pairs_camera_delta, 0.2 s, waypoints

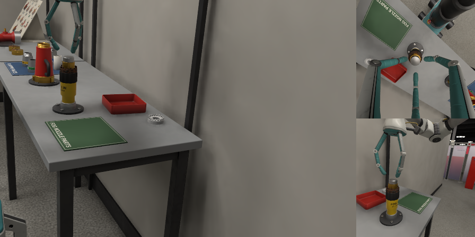R -356 -231 1186, -11 94 33, -64 -32 70, 54, tips 0 -33 200, 29 17 200, -29 17 200. Base. Camera 1189, 10 -94 -33

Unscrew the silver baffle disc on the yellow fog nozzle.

position x=-3 y=+28 z=+9 rotation rx=-0.1 ry=+3.4 rz=+1.0 grip=-11 thumb thumb_x=+0 thumb_y=+6 thumb_z=+0 index index_x=-4 index_y=-3 index_z=+0 middle middle_x=+4 middle_y=-3 middle_z=+0 | base forward=+0 left=+1 turn_left=+0.0
